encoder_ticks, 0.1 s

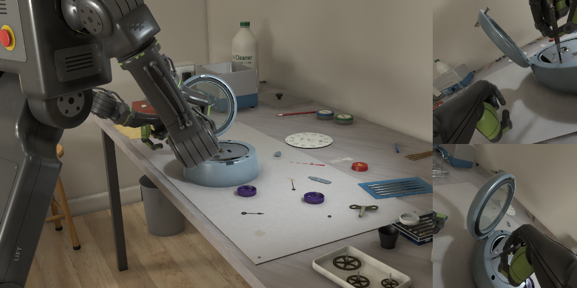R joints 21 16 -53 118 -14 -105 67, 412 -80 117, 7 -4 -100, 94 -33 8, 0, tips 17 35 106, 19 53 108, 6 45 62, -10 43 56, -22 42 50. L joints 44 43 -92 103 -17 -37 98, 450 79 26, 22 -29 -93, -91 29 -31, 3, tips 17 -34 107, 18 -60 107, 6 -43 74, -10 -40 66, -21 -39 59. Torso joints 471. Base. Camera -620 -997 554, 73 60 -33, 62 -78 -4
2288,2231,1446,3393,1893,854,2812,0,17,35,106,19,53,108,6,45,62,-10,43,56,-22,42,50,2549,2539,997,3218,1858,1630,3157,3,17,-34,107,18,-60,107,6,-43,74,-10,-40,66,-21,-39,59,471,0,0,2048

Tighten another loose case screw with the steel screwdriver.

2289,2230,1445,3391,1893,854,2811,0,19,47,100,21,41,100,6,45,62,-10,43,56,-21,42,50,2549,2539,997,3218,1857,1630,3158,3,17,-34,107,18,-60,107,6,-43,73,-10,-40,66,-21,-39,59,471,0,0,2048
